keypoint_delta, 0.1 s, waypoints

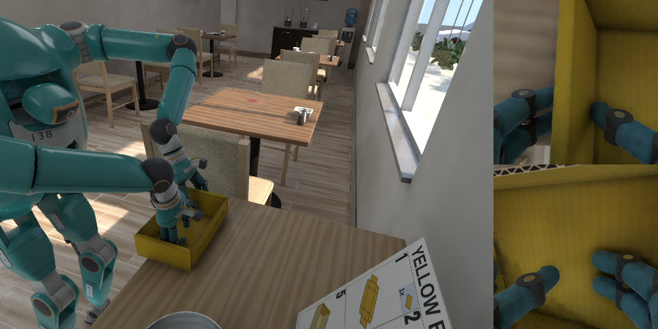R -137 527 579, 11 93 36, -29 37 -88, 26, tips 0 -22 145, 12 21 147, -12 21 147. L -110 527 699, 41 90 -14, -31 -1 -95, 22, tips 0 19 144, 12 -20 146, -12 -20 146. Base. Camera 553, 3 48 87, 100 -6 0

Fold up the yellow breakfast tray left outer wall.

R500511498500495512492504489t500500500i500514504m500510503 L502502503505500514495500482t500488496i500511497m500512497 B500500500
